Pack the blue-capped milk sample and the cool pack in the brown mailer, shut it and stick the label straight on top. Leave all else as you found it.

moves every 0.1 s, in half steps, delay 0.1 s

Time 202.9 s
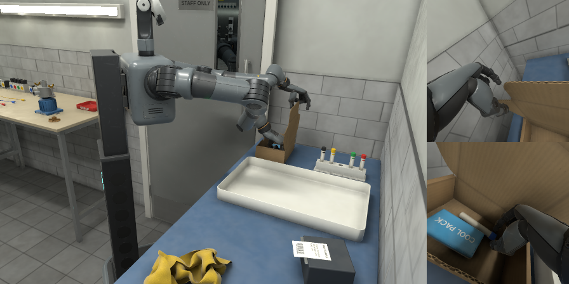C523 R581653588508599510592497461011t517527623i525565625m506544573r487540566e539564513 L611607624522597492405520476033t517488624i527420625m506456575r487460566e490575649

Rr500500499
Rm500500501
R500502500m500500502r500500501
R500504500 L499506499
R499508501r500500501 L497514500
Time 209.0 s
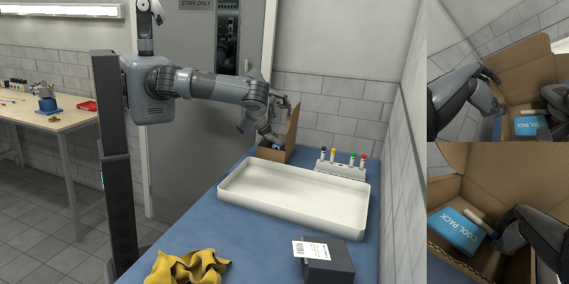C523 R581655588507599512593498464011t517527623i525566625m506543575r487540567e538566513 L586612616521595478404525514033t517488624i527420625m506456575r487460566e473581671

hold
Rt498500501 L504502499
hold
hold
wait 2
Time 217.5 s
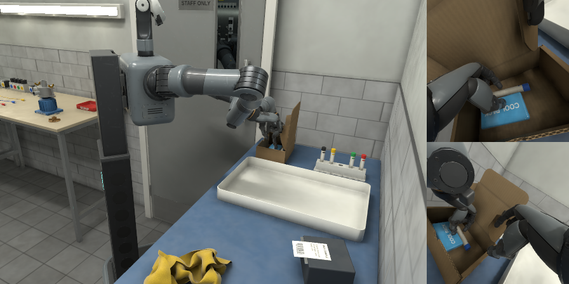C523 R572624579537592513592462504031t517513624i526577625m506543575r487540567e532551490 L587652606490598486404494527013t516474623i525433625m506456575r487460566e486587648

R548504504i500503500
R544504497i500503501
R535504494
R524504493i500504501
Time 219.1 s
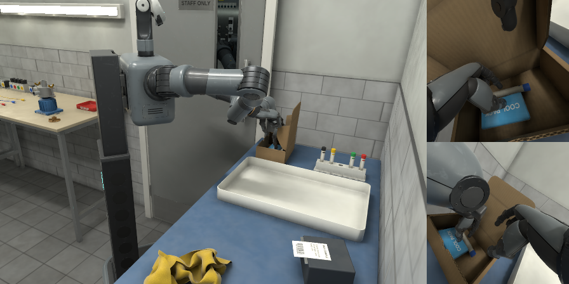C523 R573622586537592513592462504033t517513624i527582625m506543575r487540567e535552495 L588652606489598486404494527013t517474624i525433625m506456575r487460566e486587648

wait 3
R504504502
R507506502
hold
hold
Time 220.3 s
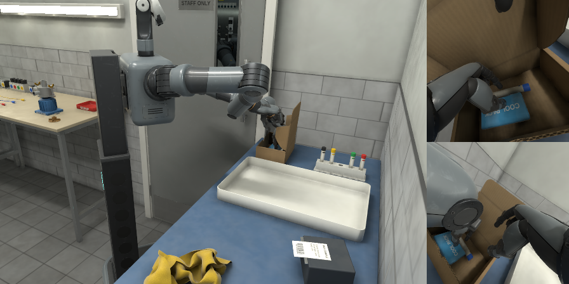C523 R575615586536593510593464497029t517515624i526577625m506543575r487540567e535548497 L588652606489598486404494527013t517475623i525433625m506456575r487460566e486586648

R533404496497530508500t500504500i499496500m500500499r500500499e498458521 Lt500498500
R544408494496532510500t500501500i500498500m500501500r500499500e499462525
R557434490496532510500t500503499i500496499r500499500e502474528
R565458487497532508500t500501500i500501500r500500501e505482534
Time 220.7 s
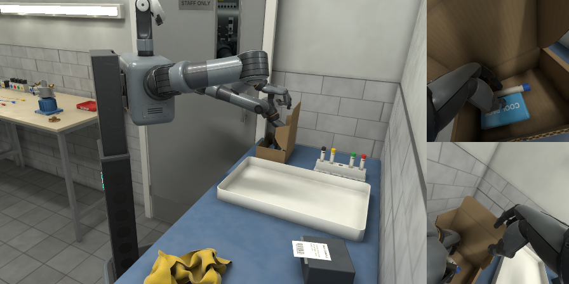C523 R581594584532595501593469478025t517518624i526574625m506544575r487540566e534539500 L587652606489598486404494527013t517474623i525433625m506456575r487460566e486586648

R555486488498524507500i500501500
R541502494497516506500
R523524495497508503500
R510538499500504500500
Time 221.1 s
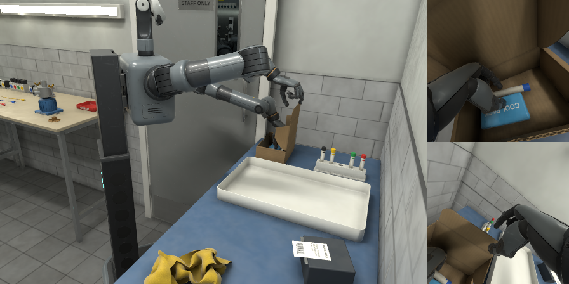C523 R591589582525597494589474461024t517518624i526574625m506544575r487540567e535537507 L588652606489598486404494527013t517474623i525433625m506456575r487460566e486586648

R504542502
R504534502
R503524500 Lt500498501
R503516500
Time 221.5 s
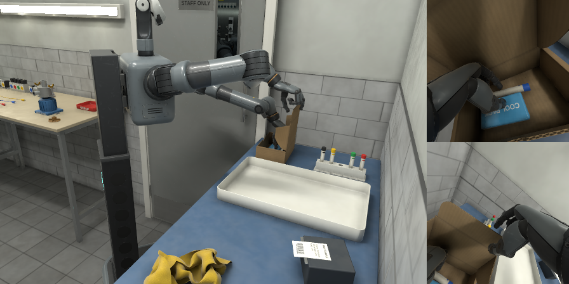C523 R592595582525596493588474460024t517518624i526574625m506544575r487540567e536540508 L588652606489598486404494527013t517474623i525433625m506456575r487460566e486586648

hold
hold
hold
R504504502t500505500i500496500 L499518501
R503506500 Lt500499499
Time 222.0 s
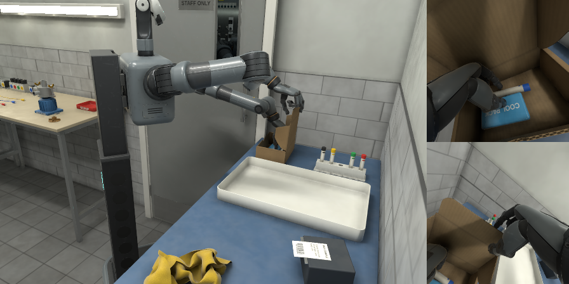C523 R592598582526596493588474460024t517518624i526574625m506544575r487540567e537541508 L588652606489598486404494527012t517474624i525433625m506456575r487460566e486586648

R503506500t500505500i500496500
R503506500t500505500i500496500
Rt500504500i500496500
Rt500504500i500496500
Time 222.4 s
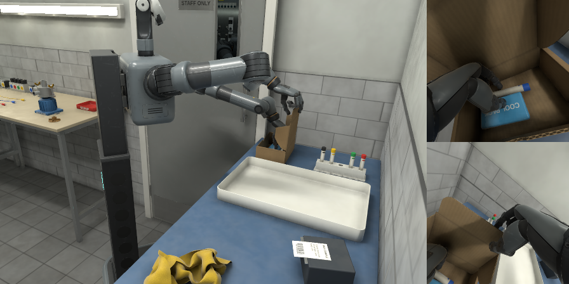C523 R592598582526596493588474460016t517524624i526570625m506544575r487540567e537541508 L587652606489598486404494527012t517474623i525433625m506456575r487460566e486586648

Rt500504500i500496500
Rt500504500i500496500
Rt500505500i500495500
Rt500505500i500495500
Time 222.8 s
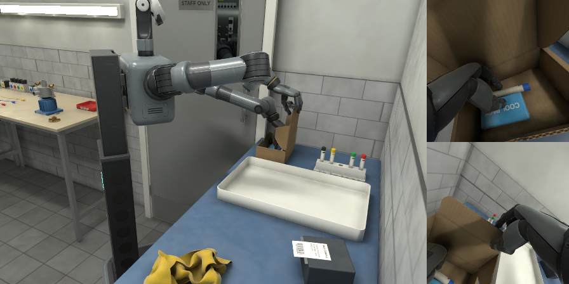C523 R592598582526596493588474460009t517529624i525565625m506544575r487540567e537542508 L587652606489598486404494527013t517474623i525433625m506456575r487460566e486586648

Rt500505500i500495500
Rt500505500i500495500
Rt500505500i500495500
R501502501499500499500t500505500i500495500
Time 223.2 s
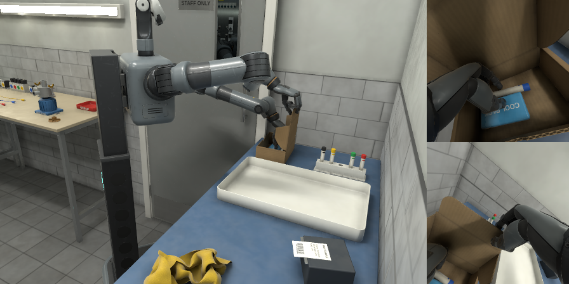C523 R592598582526596493588474460002t517534624i525560625m506544575r487540567e537542508 L587652606489598486404494527013t517474623i525433625m506456575r487460566e486586648

R496504504497492486500t500505500i500495500
R490506507496484473500t500505500i500496500e497498491
R486508505495482469500t501508497i499491496m500499499r500500498
R487510504494482467500t502516493i499482491m500500497r500500497 Lt500500501
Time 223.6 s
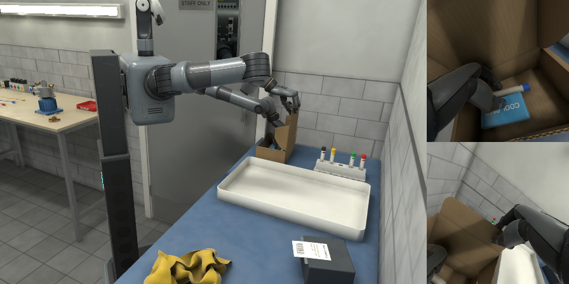C523 R591599582536593493587464465000t517538624i524556626m506544575r487540567e536541507 L587652606489598486404494527012t517474623i525433625m506456575r487460566e486586648

R487512504495480466500t503523489i498476487
R487512504496480467500i498477488m500500497r500500497 L500518500
R490514501498480469500m500500497r500500497 L499518499
R492516500499478467500t503521491m500500497r500500497e500512492
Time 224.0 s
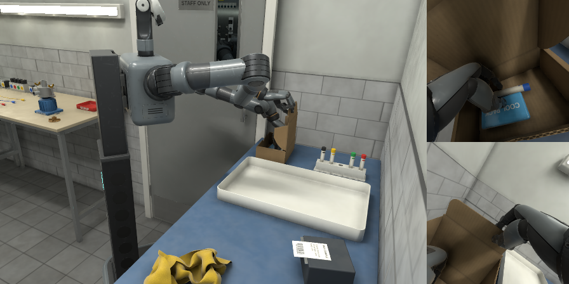C523 R588599583556583496580445477000t517540623i524555625m506544572r487540564e537544505 L587652606489598486404494527012t517474624i525433625m506456575r487460566e486586648

R492518500501476466500m500500497r500500497e500512492
R493520498502476468500e500516492
R493522498502476470500t502519492m500500497r500500497e500520492 Lt499501500
R496524498503476472500e500528486
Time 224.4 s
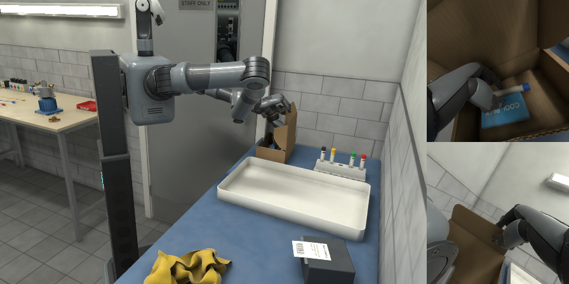C523 R585601584576565508565425490000t517541623i524557625m506544568r487540560e537546504 L587652606490598486404494527012t517473624i525433625m506456575r487460566e486587648

R500528497503476475500m500500498r500501498e499536479 L501518499
R502534496503476480500m500500498r500501498e496542473
R504538496505480485500e496542482 Lt500502500
R506538497504486490500e500532489
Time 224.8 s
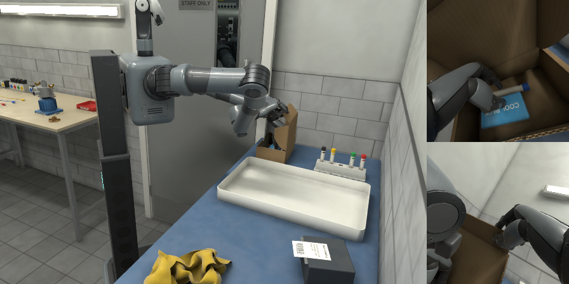C523 R583603585584549522551414498000t517541623i524557625m506546563r487541558e536553500 L587652606490598486404494527012t516473624i525433625m506456575r487460566e486586648

R506534497i498474487r500502499 L501520501
R506526497500496500500
R506518497 L499518501
hold
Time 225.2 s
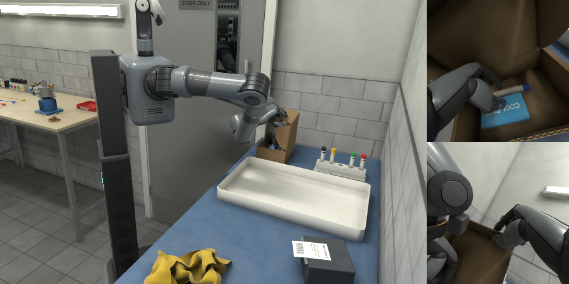C523 R583608585585544528546411499000t517542622i524557625m506545563r486543556e536558500 L588652606490598486404494527013t517474623i525433625m506456575r487460566e486587647

R507512499
hold
hold
hold
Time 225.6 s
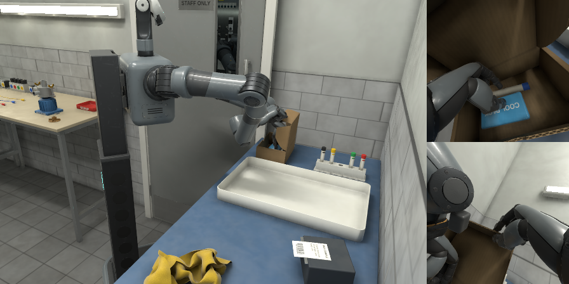C523 R583608585585544529546411498000t517542622i524557625m506545563r486543556e536558500 L587652606490598486404494527013t517474623i525433625m506456575r487460566e486587648

R502516496t502509497i499487495
R497522494t501500500i500499500e496518490
R496526493t500499500i500501500e495524486 Lt499501501
R497528489t499498500i500500499e496520490
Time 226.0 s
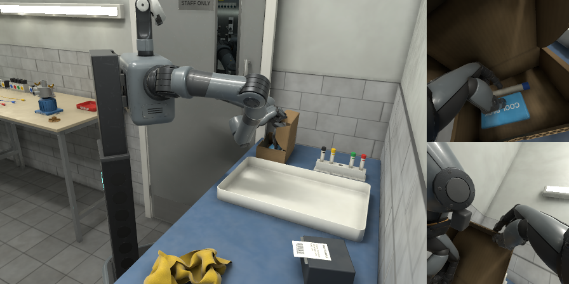C523 R582609585585544529546411499000t517542622i524558626m506545563r486543556e536560499 L587652606490598485404494527013t517474623i525433625m506456575r487460566e486586647

R505534487t499497500i500498499
R512540489t500496500i500497498 L500518500
R516544490t500490501i500501498m500499504r500498504
R513544490t500483501i500505497m500498507r500497506
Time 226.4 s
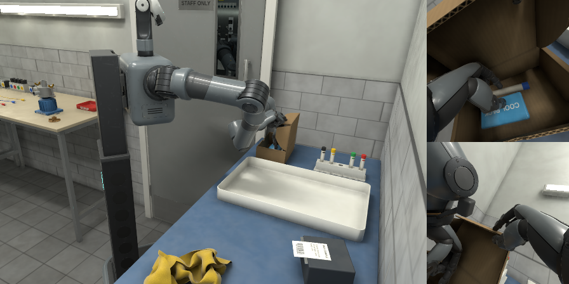C523 R582614583585544529546411499001t516539622i525567627m506545563r486543556e536564498 L587652606490598485404494527012t517474624i525433625m506456575r487460566e486587648

R511536492t500477500i501510497m500499508r500498507 Lt499502501
R506528494t500481500i501510497m500500505r500499506
R486524503i501509498m500500504r500499506 L501518501t500503501
R466520508i500505499m500500504r500499505e496526498 L503514503499500499500
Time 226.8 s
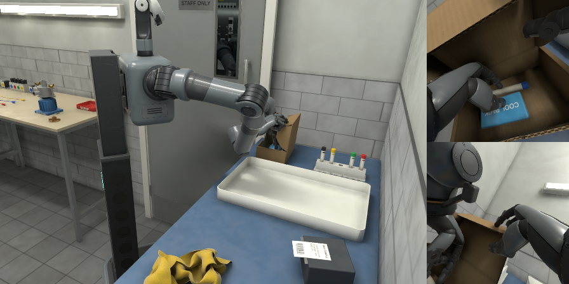C523 R582619582585544529546411499029t516517623i527580624m506545570r487541563e535567499 L587652606490598486404494527011t516472624i525433625m506456575r487460566e486587648

R456512512i500502500m500499504r500500504e494532500 L496490507495500491500
R452504513501500501500i500499501m500499504r500500503e497524506 L484460512490498484500t500503500
R463494511500502503500i499495501m500498503r500501500 L471428519488498476500t500501500
R480482505498504507500i499493501m500499500r500500499 L457418525488500473500t500499499
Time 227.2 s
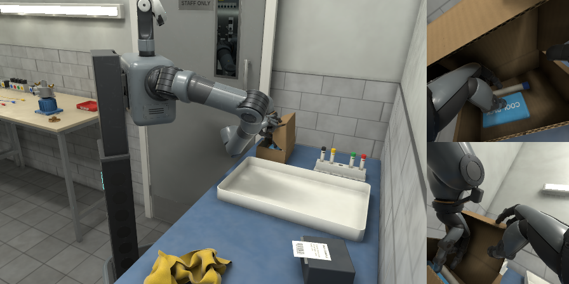C523 R573621584584545529547412499038t516512623i527589623m506545575r487540568e535572499 L586648607495598483404500527014t516476624i525433625m506456575r487460566e482587655

R490466501498506516500i499492501 L441434528491500479500
R493454498498508521500i499491501m500500498 L430456528493500484500
R492438500498512527500i499492501e500458483 L417476529497498489500t500499500
R489430503497514531500i499494500e502454493 L409490532500498494500
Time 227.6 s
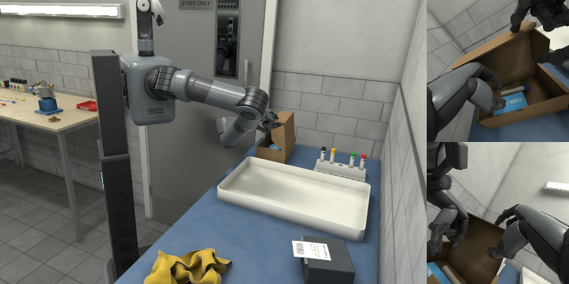C523 R569614585581554524556417498034t516512623i527582624m506544576r487540567e535568497 L575634612512596476405518526013t517475624i525433625m506456575r487460566e466589672

R494428508495514532500i500499500e502456496 L406502535502498496500
R507432510495514532500i500501500e501460499 L410512533503498494500
R527442513495514532500i500503500e503460506 L416526531504496493500
R548452518496514534500 L422540531504496493500
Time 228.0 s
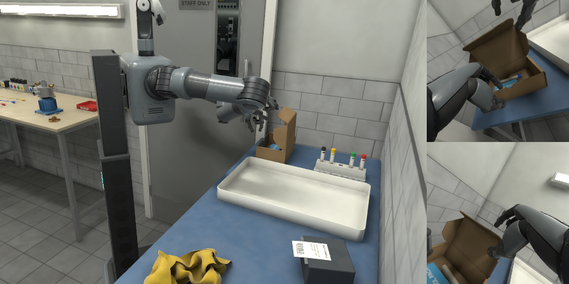C523 R568600586567573515574433494032t516513623i526578625m506544575r487540567e535559495 L555633619518596478406523524013t517474624i525433625m506456575r487460566e447591682

R570460527496516534500 L426554532504496490500
R584466533497516531500 L430560534506494489500
R590478530497514531500e512480547 L430568534506494489500
R587488522497514531500e510484545 L433570531506494489500
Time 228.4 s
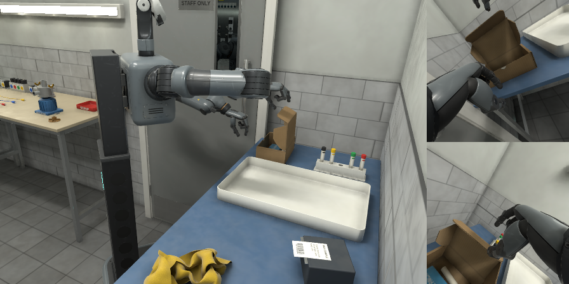C523 R582591591548587506587453486033t516512623i527580625m506544575r487540567e537553501 L539644626526595483407530522013t517474624i525433625m506456575r487460566e426597684

R576502507497514531500e508490540 L430572531506494489500
R561516494498512530500 L434568530506494489500
R544518491498510521500 L440562527506496489500
R527514491498506513500 L451552522504496490500
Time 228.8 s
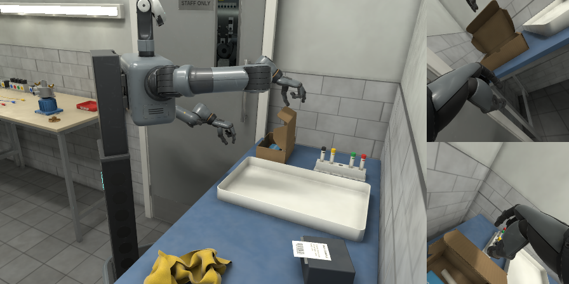C523 R597591594526596500594474478033t516512623i527580625m506544575r487540567e538550510 L524658633535593488409537519013t517474624i525433625m506456575r487460566e405605677

R513508493498504507500 L467536515503496494500
R504504499 L480522511
L491510505
R500502500
